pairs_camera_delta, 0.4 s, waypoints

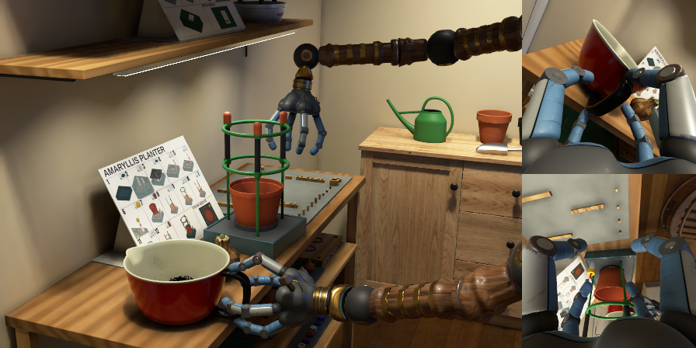R 102 -84 2171, -14 99 7, 23 10 -97, 109, tips 0 -65 179, 64 0 179, 0 64 179, -64 0 179. L -48 262 1538, -92 -3 38, -8 -96 -26, 106, tips 0 57 179, 50 0 179, 0 -69 179, -49 0 179. Base. Camera 775, 0 -96 -29

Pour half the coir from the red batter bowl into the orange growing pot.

R: position x=+0 y=+0 z=+0 grip=+1 thumb thumb_x=+0 thumb_y=+1 thumb_z=+0 index index_x=+0 index_y=+0 index_z=+0 middle middle_x=+0 middle_y=+0 middle_z=+0 ring ring_x=+0 ring_y=+0 ring_z=+0 | L: position x=+0 y=+0 z=+0 grip=-1 thumb thumb_x=+0 thumb_y=+0 thumb_z=+0 index index_x=-9 index_y=+0 index_z=+0 middle middle_x=+0 middle_y=+0 middle_z=+0 ring ring_x=+9 ring_y=+0 ring_z=+0 | base forward=+0 left=+0 turn_left=+0.0
